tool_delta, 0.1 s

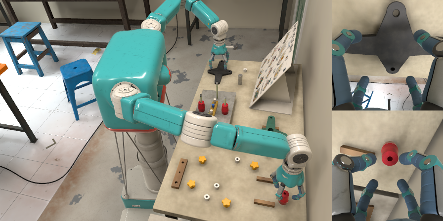R 293 902 563, -1 100 0, 68 1 -73, 48, tips 0 -30 123, 31 0 123, 0 31 123, -31 0 123. L 184 927 1419, -1 100 0, 51 1 -86, 95, tips 0 54 123, 54 0 123, 0 -54 123, -54 0 123. Base. Camera 983, -8 66 75, 99 13 0

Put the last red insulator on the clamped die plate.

R505499507500500500496t500503500i496500500m500495499r503500500 L500500500500500500501t500500500i500500500m500500500r500500500 B500500500
